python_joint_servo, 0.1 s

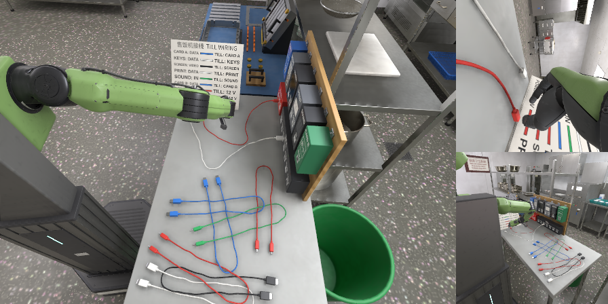R joints -40 79 69 53 -1, 387 -539 862, 76 -9 -64, 18 98 8, 15, tips 15 26 124, 15 68 126, 7 44 74, -10 40 66. Torso joints 701. Base. Camera -476 -532 1628, 60 -9 -79, -12 -99 2
arm.servo_j([-0.698, 1.371, 1.212, 0.918, -0.021])
arm.gripper.move(0.015)
arm.move_thumb(0.015, 0.026, 0.124)
arm.move_index(0.015, 0.068, 0.126)
arm.move_middle(0.007, 0.044, 0.074)
arm.move_ring(-0.010, 0.040, 0.066)
torso.move(0.701)
base.move(0.000, 0.000, 0.000)

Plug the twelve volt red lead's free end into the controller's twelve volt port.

arm.servo_j([-0.695, 1.364, 1.220, 0.893, -0.030])
arm.move_middle(0.006, 0.044, 0.075)
